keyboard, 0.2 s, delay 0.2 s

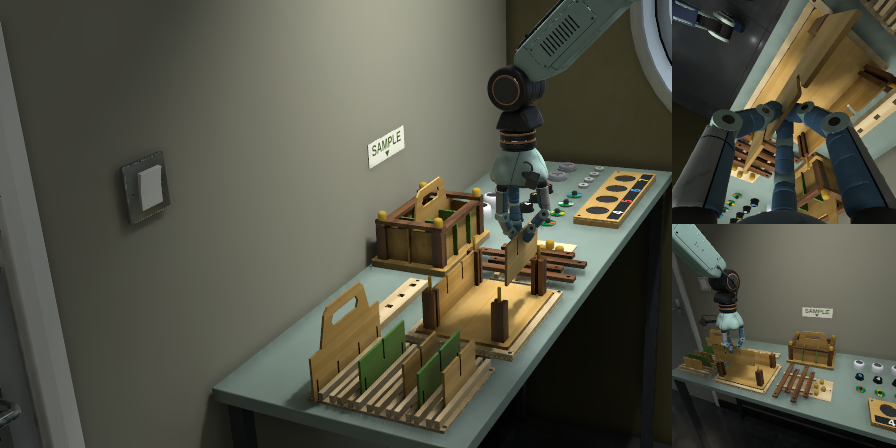R 269 596 1488, 1 100 -7, -90 3 44, 0, tips 0 -10 147, 6 4 146, -5 4 146. Base. Camera 772, -3 35 94, 100 8 0

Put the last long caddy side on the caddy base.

> f1 z7
